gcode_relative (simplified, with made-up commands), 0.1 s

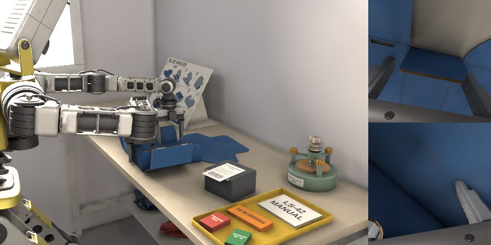R 424 7 15, 0 2 -100, 87 -49 -1, 70. L 588 140 36, 0 -6 -100, 100 0 0, 92. Base. Camera -1 -1355 612, 38 87 -31, 92 -40 0

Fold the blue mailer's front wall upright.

T1 G91 G1 X0.0 Y0.0 Z0.0 A0.0 B0.0 C0.0 S70.1
T2 G91 G1 X0.0 Y2.2 Z0.3 A0.2 B0.0 C0.0 S92.5
